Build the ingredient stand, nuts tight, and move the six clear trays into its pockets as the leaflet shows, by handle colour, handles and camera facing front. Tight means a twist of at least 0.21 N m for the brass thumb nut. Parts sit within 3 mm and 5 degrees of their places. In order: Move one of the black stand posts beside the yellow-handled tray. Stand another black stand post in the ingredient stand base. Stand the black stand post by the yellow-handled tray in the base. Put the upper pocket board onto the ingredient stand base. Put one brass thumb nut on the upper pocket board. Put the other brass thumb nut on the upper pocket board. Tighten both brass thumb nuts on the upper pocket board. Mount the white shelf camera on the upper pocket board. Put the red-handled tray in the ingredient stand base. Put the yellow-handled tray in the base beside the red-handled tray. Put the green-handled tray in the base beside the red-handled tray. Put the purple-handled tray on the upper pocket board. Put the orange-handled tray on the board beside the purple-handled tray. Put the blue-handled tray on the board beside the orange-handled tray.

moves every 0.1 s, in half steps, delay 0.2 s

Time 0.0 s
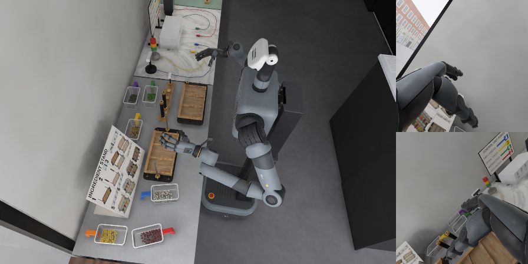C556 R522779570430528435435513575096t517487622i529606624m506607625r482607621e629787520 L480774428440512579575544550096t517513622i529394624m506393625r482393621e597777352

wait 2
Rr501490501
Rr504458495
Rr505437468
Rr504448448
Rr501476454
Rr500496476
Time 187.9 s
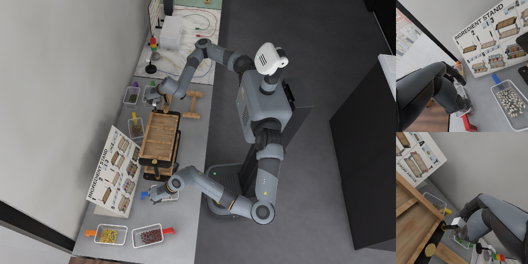C556 R450788489505596527401502511017t517529623i525562625m506562624r486543556e519742552 L467800355501600499598500521021t517479624i526428625m506456574r487460567e574752324

R499500502
R497498501
R497498501
R497496501
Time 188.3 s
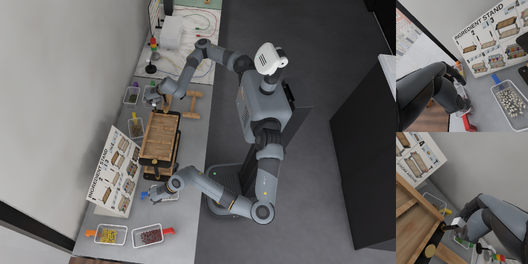C556 R450788489506596527401503511017t517529623i525562625m506562624r486543556e519742552 L467800355501600499598499521021t517479624i526428625m506456574r487460567e574752324

hold
R497498501
R499500502
R500502500
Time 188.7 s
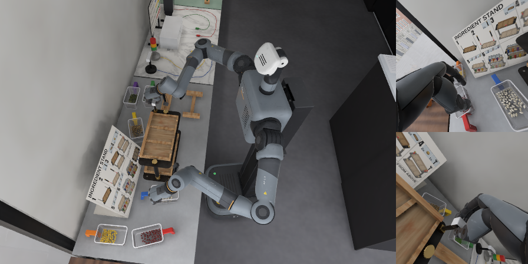C556 R449787489506596527401503511017t517529623i525562625m506562624r486543556e519742552 L467800356501600499598499521021t517479624i526428625m506456574r487460567e574752324

R500504500
R500504500
R500504500
R501504498
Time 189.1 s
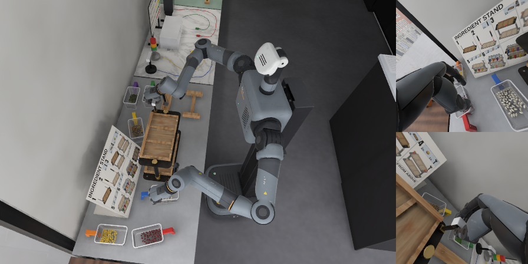C556 R449788489506596527401503511017t517529623i525562625m506562624r486543556e519742552 L467800355501600499598500521021t517479624i526428625m506456574r487460567e574752324

hold
R499502502
R498500503
hold
R500498504
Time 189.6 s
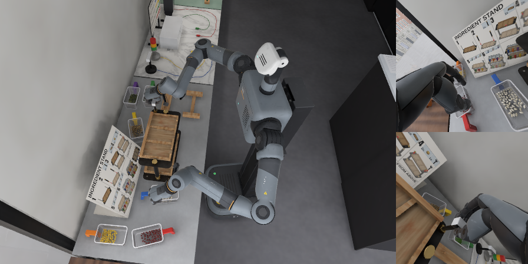C556 R449788489506596527401503511017t517529623i525562625m506562624r486543556e519742552 L467800355501600499598500521021t517479624i526428625m506456574r487460567e574752324

hold
hold
R500502500
R500504500
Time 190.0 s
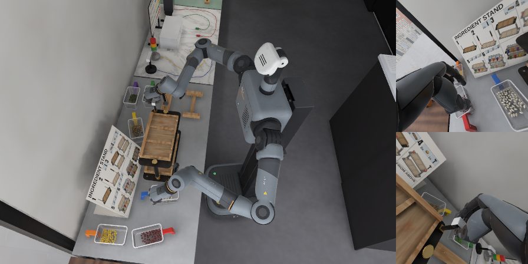C556 R449787490506596527401503511017t517529623i525562625m506562624r486543556e520742552 L467800356501600499598500521021t517479624i526428625m506456574r487460567e574752324

R500504500
hold
R500504500
R502502501
R502500504
hold
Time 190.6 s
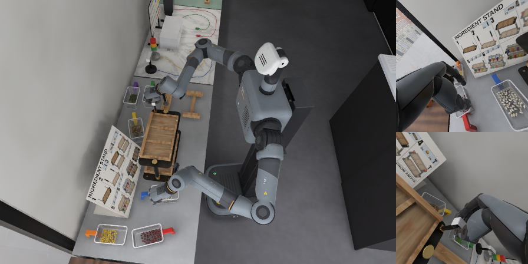C556 R449788490506596527401503511017t517529623i525562625m506562624r486543556e520742552 L467800355501600499598500521021t517479624i526428625m506456574r487460567e574752324

R501498503
R503498502
R502500501
R500502500
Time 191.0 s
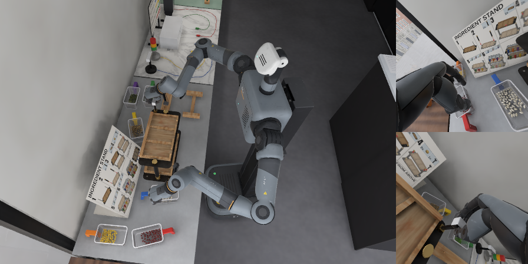C556 R450787490506596527401503511017t517529623i525562625m506562624r486543556e520742553 L467800355501600499598499521021t517479624i526428625m506456574r487460567e574752324

R500504500
hold
hold
R500504500
R503502499
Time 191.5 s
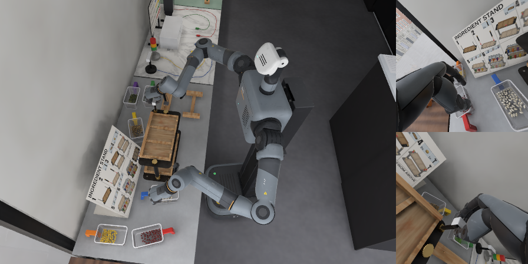C556 R450788490506596527401503511017t517529623i525562625m506562624r486543556e520742553 L467800355501600499598500521021t517479624i526428625m506456574r487460567e574752324

R503500502
hold
R503498499
R504498498t501519494
R504500498
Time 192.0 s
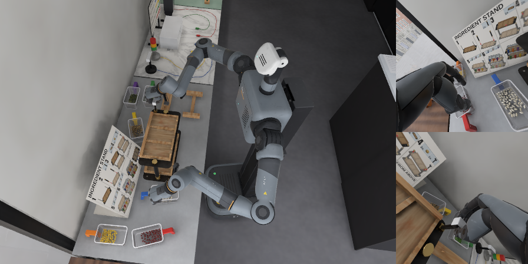C556 R450787490506596527401503511017t517529623i525562625m506562624r486543556e520742553 L467800355501600499598499521021t517479624i526428625m506456574r487460567e574752324

R503502499
R502504501
hold
R500504500
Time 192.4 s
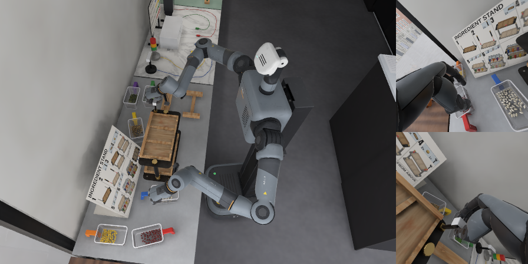C556 R450788490505596527401502511017t517529623i525562625m506562624r486543556e520742553 L467800355501600499598499521021t517479624i526428625m506456574r487460567e574752324

hold
R503500499
hold
hold
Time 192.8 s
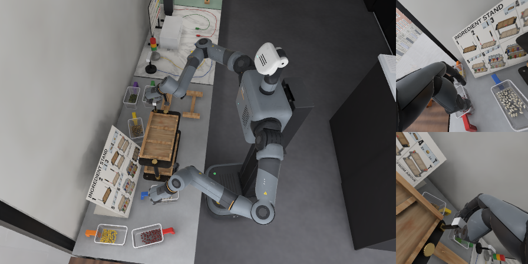C556 R450788490505596527401502511017t516529623i525562625m506562624r486543556e520742553 L467800355501600499598500521021t517479624i526428625m506456574r487460567e574752324

R502498497
hold
R503500499
R502502501
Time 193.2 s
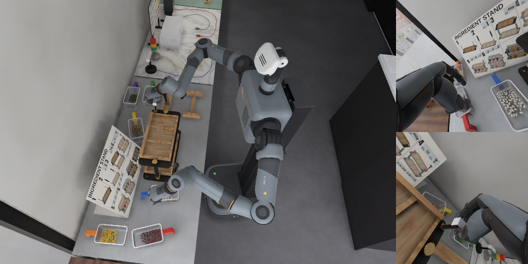C556 R451787489505596527401503511017t516529623i525562625m506562624r486543556e520742553 L467800356501600499598499521021t517479624i526428625m506456574r487460567e574752324

R502504501
R503504499
R503506499
R500506500
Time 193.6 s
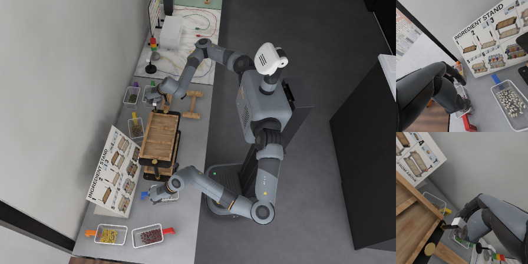C556 R451788489505596527401502511017t516529623i525562625m506562624r486543556e520742553 L467800355501600499598500521021t517479624i526428625m506456574r487460567e574752324

hold
hold
R500504500
Rt503519494m500493497
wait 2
R503502499
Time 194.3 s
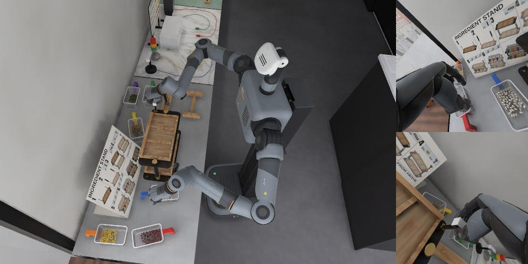C556 R450788489505596527401502511017t517528623i525562625m506562624r486543556e520742553 L467800355501600499598500521021t517479624i526428625m506456574r487460567e574752324

R501500498
R501500498
R499498497
R500496496
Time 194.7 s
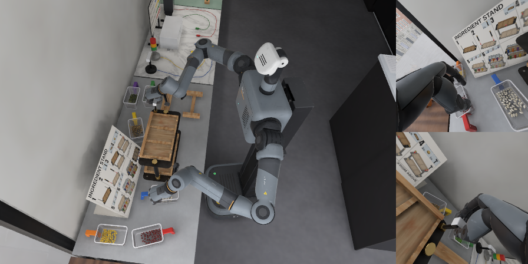C556 R451788489505596527401503511017t517528623i525562625m506562624r486543556e520742553 L467800356501600499598499521021t517479624i526428625m506456574r487460567e574752324

R499498497
hold
R500502500
R500504500
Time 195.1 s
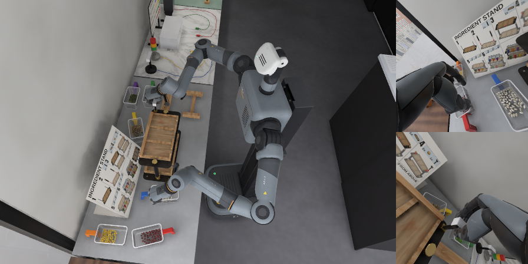C556 R450787489506596527401503511017t517528623i525562625m506562624r486543556e519742552 L467800356501600499598499521021t517479624i526428625m506456574r487460567e574752324

R500504500
R503504499
R502504501
R499502502
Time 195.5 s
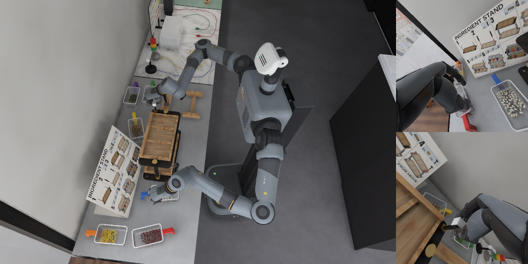C556 R450788488505596527401503511017t517528623i525562625m506561624r486543556e519743552 L467800355501600499598500521021t517479624i526428625m506456574r487460567e574752324

R497500501
R500500500
R498498499
R497498498
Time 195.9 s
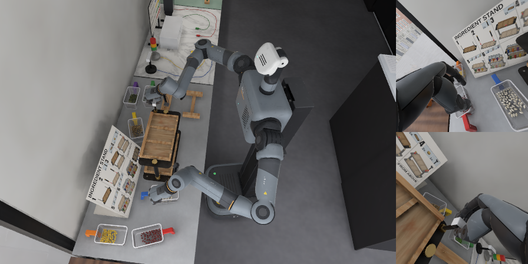C556 R450788488506596527401503511017t517528623i525562625m506562624r486543556e519743552 L467800356501600499598500521021t517479624i526428625m506456574r487460567e574752324

R498500499
R499502502
hold
R500504500
hold
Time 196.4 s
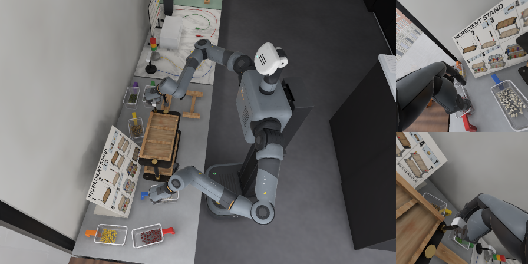C556 R450788488506596527401503511017t517528623i525562625m506562624r486543556e519743552 L467800355501600499598500521021t517479624i526428625m506456574r487460567e574752324

R502504501
R502502501
R497500501
R495500501
hold
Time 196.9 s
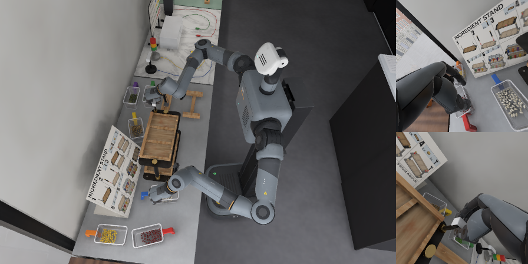C556 R450788488506596527401503511017t517529623i525562625m506562624r486543556e519743552 L467800355501600499598500521021t517479624i526428625m506456574r487460567e574752324

R498496499
R500498500
R499500502500500500500
R499502502
